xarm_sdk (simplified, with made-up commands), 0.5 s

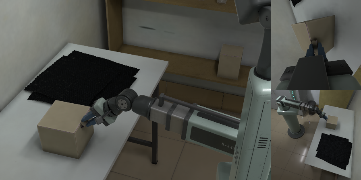R 296 711 891, 16 75 -65, -14 -63 -76, 17. Camera -826 400 1922, 79 9 -61, 9 -100 -2
arm.set_servo_cartesian([296.1, 710.7, 891.3, -130.3, 0.2, -12.2])
arm.set_gripper_position(153)

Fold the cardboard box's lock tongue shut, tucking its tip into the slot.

arm.set_servo_cartesian([296.8, 713.2, 893.3, -132.6, 0.0, -12.2])
arm.set_gripper_position(125)
